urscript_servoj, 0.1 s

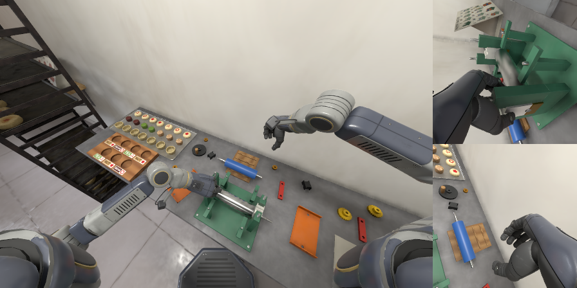R joints 62 93 -77 115 72 -74 45, 471 -199 1143, 0 0 -100, 98 17 0, 41, tips 15 19 124, 21 74 125, 4 75 125, -12 75 122, -27 77 109. L joints 65 42 -100 112 73 -57 -92, 384 22 960, 53 -31 -79, 50 87 -1, 22, tips 15 -28 124, 24 -65 125, 6 -65 125, -10 -43 56, -22 -42 51. Torso joints 670. Base. Head 0 48. Camera 112 0 1530, 67 0 -75, 0 -100 0
servoj([1.0845, 1.6147, -1.3462, 2.0113, 1.2576, -1.2896, 0.7911]) # right
rq_move(147) # right
set_thumb([0.015, 0.019, 0.124]) # right
set_index([0.021, 0.074, 0.125]) # right
set_middle([0.004, 0.075, 0.125]) # right
set_ring([-0.012, 0.075, 0.122]) # right
set_little([-0.027, 0.077, 0.109]) # right
servoj([1.1292, 0.7404, -1.7532, 1.9461, 1.2721, -0.9951, -1.6108]) # left
rq_move(196) # left
set_thumb([0.015, -0.028, 0.124]) # left
set_index([0.024, -0.065, 0.125]) # left
set_middle([0.006, -0.065, 0.125]) # left
set_ring([-0.010, -0.043, 0.056]) # left
set_little([-0.022, -0.042, 0.051]) # left
set_torso([0.670])
set_base([0.000, 0.000, 0.0000])
set_head([0.0017, 0.8393])

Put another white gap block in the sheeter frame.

set_thumb([0.016, 0.018, 0.124]) # right
set_index([0.021, 0.075, 0.125]) # right
set_ring([-0.012, 0.074, 0.122]) # right
servoj([1.1338, 0.7382, -1.7593, 1.9413, 1.2717, -0.9925, -1.6172]) # left
rq_move(236) # left
set_thumb([0.017, -0.055, 0.114]) # left
set_index([0.022, -0.051, 0.120]) # left
set_middle([0.006, -0.051, 0.119]) # left
set_ring([-0.010, -0.042, 0.056]) # left
set_little([-0.021, -0.041, 0.051]) # left
set_base([0.000, 0.000, 0.0003])
